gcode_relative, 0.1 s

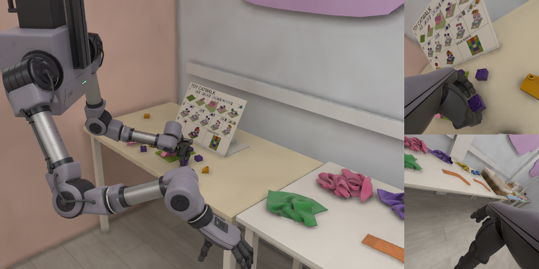R 592 -425 195, 0 0 -100, 100 0 0, 96, tips 15 -12 123, 26 105 124, 5 106 125, -16 106 122, -40 102 103. L 373 459 6, 0 0 -100, -21 -98 0, 40, tips 15 -19 124, 23 -74 125, 5 -74 125, -11 -40 66, -27 -38 59. Base. Camera 602 -1241 910, -8 91 -41, 100 9 1

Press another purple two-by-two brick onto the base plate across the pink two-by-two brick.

T2 G91 G1 X0.0 Y0.0 Z0.0 A0.0 B0.0 C0.0 S32.4
T2 M100 (index) -0.1 1.4 0.0
T2 M100 (middle) 0.0 1.4 0.0
